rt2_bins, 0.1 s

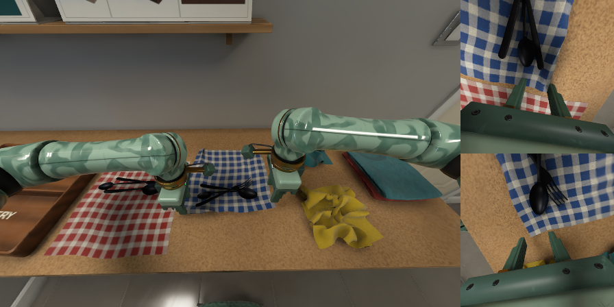R 422 -120 886, 0 1 -100, 100 -1 0, 43. L 405 133 843, 0 1 -100, -100 0 0, 41. Base. Head 0 46. Camera 195 0 1265, 70 0 -72, 0 -100 0

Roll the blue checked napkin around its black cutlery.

0 128 128 126 128 128 130 162 128 128 128 128 128 128 159 128 128 128 128 128
